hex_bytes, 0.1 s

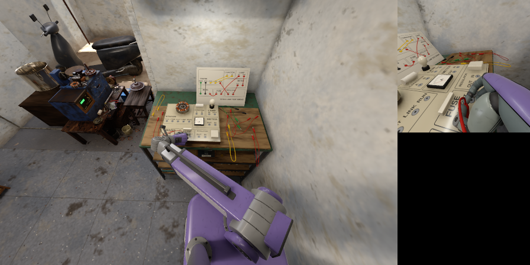R -102 737 516, 3 67 74, 100 0 -4, 0, tips 21 38 102, 20 55 102, 7 32 71, -8 28 66, -17 31 57. Base. Head 2 55. Camera 1667, 0 81 58, 100 0 0

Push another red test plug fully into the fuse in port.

7FA802801800800800FFE800800800800800800800800800800800800800800800800800800800800
